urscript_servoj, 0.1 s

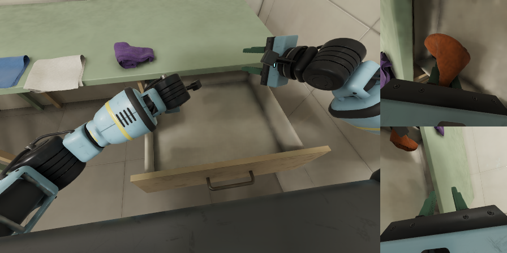R joints 75 58 -38 124 43 -53 -46, 599 -234 892, 81 37 -46, 49 0 87, 39. L joints 90 8 -69 87 15 -91 -22, 630 16 737, 64 10 -76, -76 -1 -65, 17. Torso joints 292. Base. Head -8 58. Camera 217 -10 1177, 52 -7 -85, -14 -99 0
servoj([1.3114, 1.0093, -0.6632, 2.1605, 0.7521, -0.9302, -0.7957]) # right
rq_move(165) # right
servoj([1.5783, 0.1396, -1.2013, 1.5243, 0.2674, -1.5939, -0.3915]) # left
rq_move(215) # left
set_torso([0.292])
set_base([0.000, 0.000, 0.0000])
set_head([-0.1403, 1.0138])

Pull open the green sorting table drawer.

servoj([1.3106, 1.0099, -0.6630, 2.1605, 0.7524, -0.9287, -0.7959]) # right
servoj([1.5639, 0.0992, -1.2444, 1.4072, 0.1891, -1.5282, -0.3645]) # left
rq_move(233) # left
set_head([-0.1386, 1.0124])
